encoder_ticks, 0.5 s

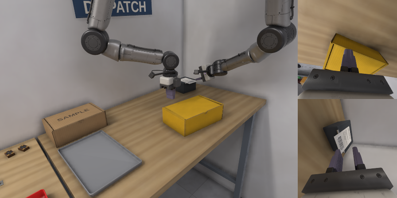R joints 2 16 -38 70 -59 8 -19, 432 -75 979, 68 59 -42, 32 28 91, 30. L joints 1 30 -81 106 6 -77 -46, 105 89 978, 0 0 -100, 81 -59 0, 0. Torso joints 737. Base. Camera -725 72 1321, 91 14 -39, 12 -99 -6
2069,2226,1611,2845,1374,2143,1826,30,2062,2390,1127,3257,2117,1175,1530,0,737,0,0,2048

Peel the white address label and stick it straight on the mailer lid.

2121,2072,1783,2598,1390,2287,1622,30,2062,2389,1127,3257,2116,1175,1530,22,737,0,0,2048
